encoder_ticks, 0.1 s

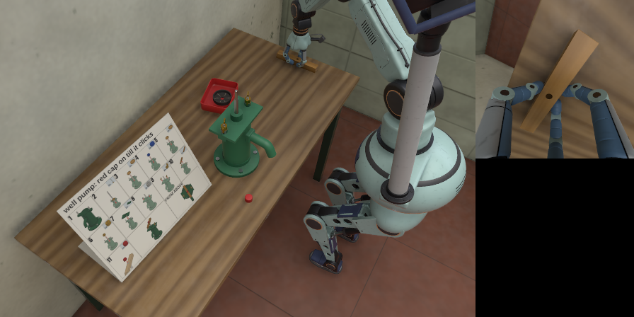R joints 31 47 86 8 39 -127, 454 -298 738, 0 0 -100, 0 100 0, 26, tips 0 -28 146, 14 11 143, -13 10 144. Torso joints 210. Base. Camera -79 982 1897, 32 -50 -80, -84 -54 0
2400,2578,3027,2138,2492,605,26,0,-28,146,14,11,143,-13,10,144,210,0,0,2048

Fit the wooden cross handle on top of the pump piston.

2401,2563,3032,2136,2502,606,11,0,-14,141,13,2,141,-11,-1,141,210,0,0,2048
